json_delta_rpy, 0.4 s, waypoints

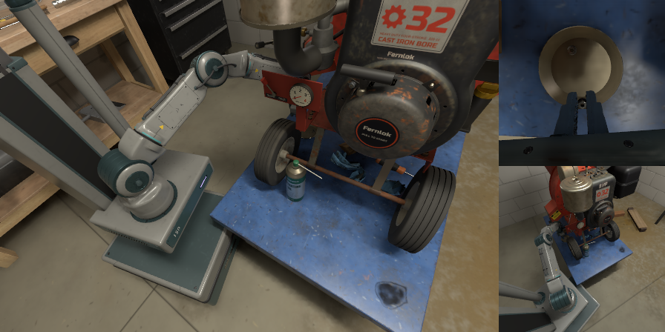R 447 563 58, 6 3 -100, -16 -99 -4, 10. Base. Camera 580 -219 775, -31 54 -78, 94 32 -15

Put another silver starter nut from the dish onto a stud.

{"arm": {"position": {"x": -45.6, "y": -24.1, "z": 11.6}, "rotation": {"roll": -1.0, "pitch": -19.8, "yaw": 20.5}, "grip": 0.05}}
